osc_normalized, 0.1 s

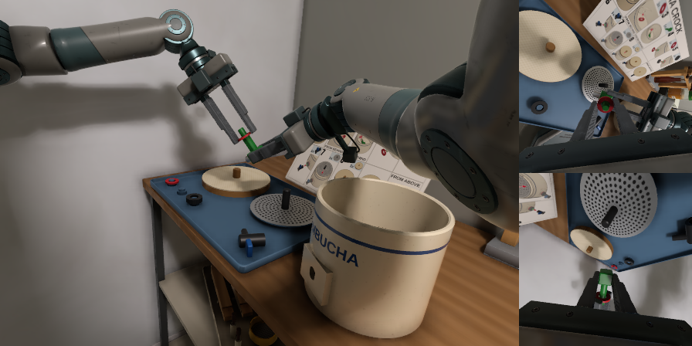R 622 317 163, -4 85 -53, -93 -23 -29, 29. L 599 354 204, 37 -49 -79, 48 -63 61, 38. Base. Camera 174 -165 355, 64 68 -35, 74 -67 6

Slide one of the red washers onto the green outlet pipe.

[0.000, 0.000, 0.000, 0.000, 0.000, 0.000, 0.70, 0.008, -0.006, -0.013, 0.000, 0.000, 0.000, 0.57, 0.000, 0.000, 0.000]
